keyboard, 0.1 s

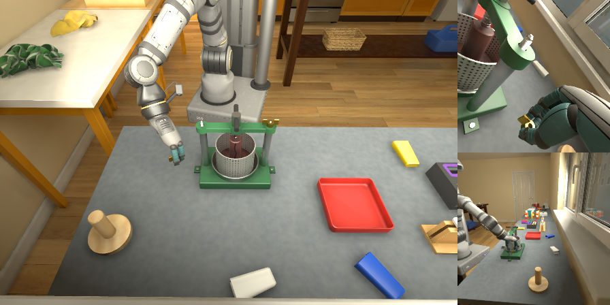R -134 468 409, 0 100 1, 49 1 -87, 10, tips 13 27 104, 18 49 105, 3 50 105. Base. Camera 576, 0 74 67, 100 0 0

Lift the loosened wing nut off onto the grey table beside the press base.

> a2 f18 e1 x10
